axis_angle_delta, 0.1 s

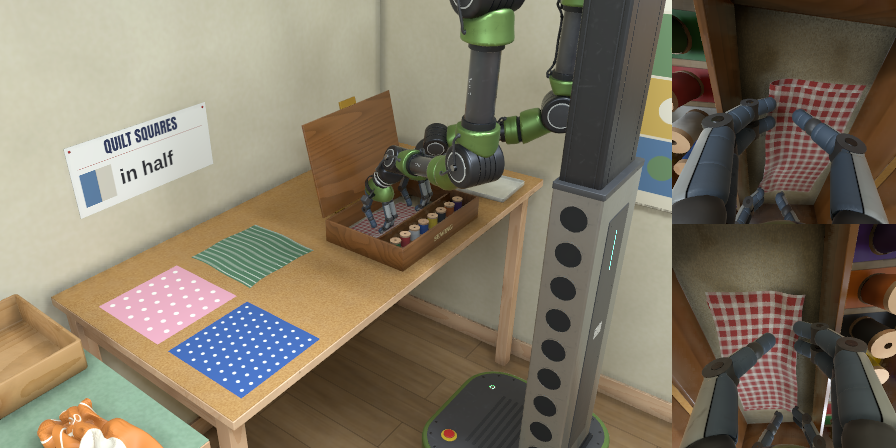R 447 -86 53, 0 0 -100, -100 0 0, 20, tips 0 -18 146, 12 18 147, -12 18 147. L 455 85 48, 2 0 -100, 100 1 2, 18, tips 0 18 145, 12 -17 147, -12 -16 147. Base. Camera -568 1424 965, 58 -66 -48, -76 -65 -4

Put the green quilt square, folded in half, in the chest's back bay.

right position: 0.0 0.1 3.2; gripper: 1.8; thumb: 0.0 0.0 0.0; index: 0.0 -0.2 0.0; middle: 0.0 -0.1 0.0
left position: -0.3 0.1 3.3; rotation: 0.13 0.99 0.00 1.1; gripper: 1.8; thumb: 0.0 0.0 0.0; index: 0.0 0.1 -0.1; middle: 0.0 0.1 0.0
base: 0.0 0.0 0.0
